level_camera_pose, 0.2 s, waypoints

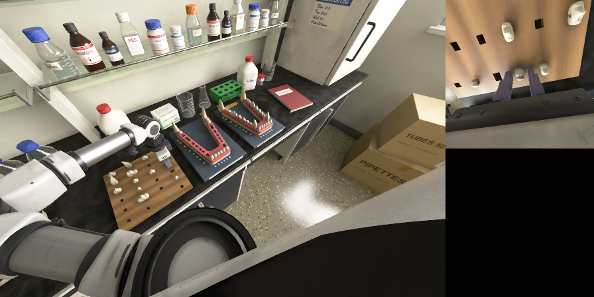R -254 573 363, 0 100 1, -61 0 79, 30. Base. Camera 610, 0 79 61, 100 0 0
R436643341500600501439500579030 B500500500

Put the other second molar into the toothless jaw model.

R436643341500600500439500579012
